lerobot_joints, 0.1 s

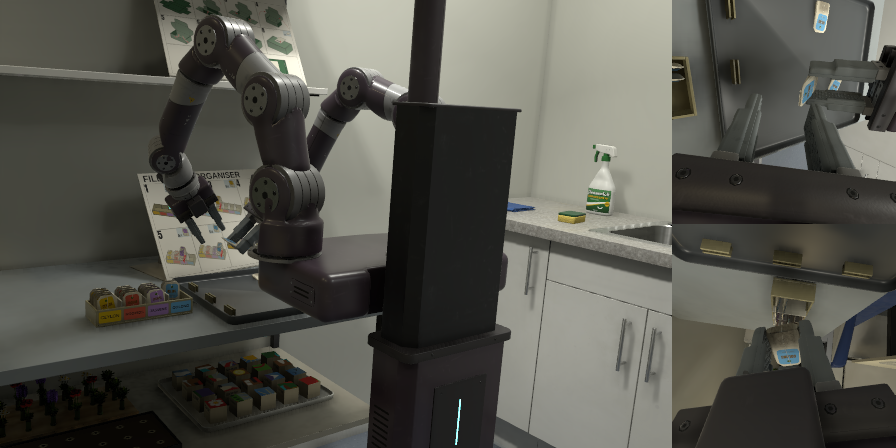R joints -16 26 34 90 80 43 21, 454 79 141, 8 72 -69, -95 -17 -28, 29. L joints 17 13 28 109 60 45 107, 433 160 182, 24 -56 -79, -18 -83 54, 43. Torso joints 698. Base. Camera -887 774 475, 79 -58 -18, -58 -81 5
{"right_j1.pos": -15.9, "right_j2.pos": 26.3, "right_j3.pos": 33.6, "right_j4.pos": 90.0, "right_j5.pos": 80.2, "right_j6.pos": 42.7, "right_j7.pos": 20.7, "right_grip.pos": 31, "left_j1.pos": 16.9, "left_j2.pos": 12.8, "left_j3.pos": 27.8, "left_j4.pos": 108.7, "left_j5.pos": 60.3, "left_j6.pos": 44.5, "left_j7.pos": 107.3, "left_grip.pos": 45, "t1.pos": 698.1, "forward.pos": 0.0, "left.pos": 0.0, "turn_left.pos": 0.0}

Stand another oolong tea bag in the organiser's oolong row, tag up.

{"right_j1.pos": -16.5, "right_j2.pos": 27.1, "right_j3.pos": 35.3, "right_j4.pos": 88.7, "right_j5.pos": 86.0, "right_j6.pos": 43.6, "right_j7.pos": 18.5, "right_grip.pos": 29, "left_j1.pos": 15.2, "left_j2.pos": 13.4, "left_j3.pos": 30.5, "left_j4.pos": 109.0, "left_j5.pos": 69.8, "left_j6.pos": 45.4, "left_j7.pos": 106.2, "left_grip.pos": 45, "t1.pos": 698.1, "forward.pos": 0.0, "left.pos": 0.0, "turn_left.pos": 0.0}
